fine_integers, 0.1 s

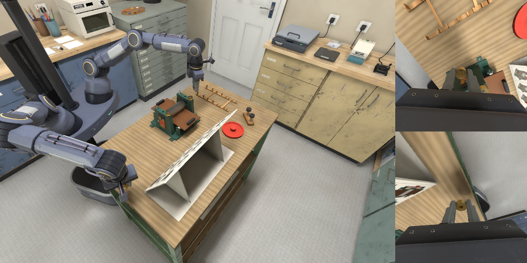R 557 -352 59, -15 14 -98, -67 -74 0, 23. L 657 241 156, 0 0 -100, 59 -81 0, 25. Base. Camera 914 -609 777, -18 65 -74, 95 30 4
55748,-35166,5948,-28496,10903,2947,2318,65736,24100,15607,29864,9740,41,2477,0,0,0

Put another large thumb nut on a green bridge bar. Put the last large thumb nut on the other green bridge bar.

54952,-31265,7450,-30042,6718,3207,1331,64897,23553,18813,28191,13890,33,1641,-5,-13,-2
